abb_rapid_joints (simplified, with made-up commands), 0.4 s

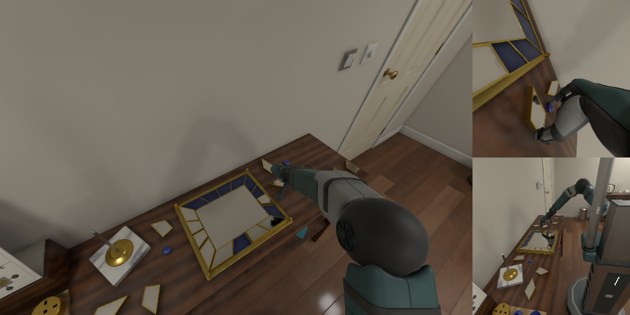R joints -57 46 89 0 -41, 441 572 841, 46 -1 -89, 2 100 0, 39, tips 15 10 125, 15 84 126, 7 44 74. Torso joints 561. Base. Head 57 46. Camera -16 241 1514, 38 59 -72, 84 -54 0
MoveAbsJ [-57.2,45.5,89.3,0.0,-41.0], v10, fine, tool0;
g_MoveTo 38.9;
Set_thumb [14.8,10.0,124.8];
Set_index [14.7,84.1,125.7];
Set_middle [6.5,43.7,73.9];
Set_torso [560.8];
Set_base [0.0,0.0,0.0];
Set_head [57.3,45.7];

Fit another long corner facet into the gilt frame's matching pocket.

MoveAbsJ [-57.2,47.8,88.7,-1.1,-40.3], v60, fine, tool0;
g_MoveTo 33.6;
Set_thumb [14.8,14.0,124.8];
Set_index [14.7,80.1,125.7];
Set_middle [6.5,43.7,74.0];
Set_base [-0.2,0.0,0.0];
Set_head [57.2,45.7];
